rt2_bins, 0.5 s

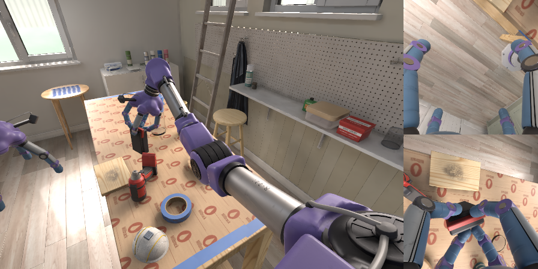R 834 -293 1118, 30 34 -89, 74 -67 -1, 40, tips 0 -37 175, 21 -10 172, -7 23 174, -24 12 173. L 766 117 1131, 0 4 -100, -29 -96 -3, 195, tips 0 110 179, 110 0 179, 0 -110 179, -110 0 179. Camera 90 -55 1551, 66 -52 -54, -62 -78 0

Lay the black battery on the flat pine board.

0 141 163 126 125 128 55 223 128 128 128 128 128 128 128 128 128 128 128 128 129 131 128 128 128 128 0 128 128 128 128 128 128 128 128 128 128 128 128
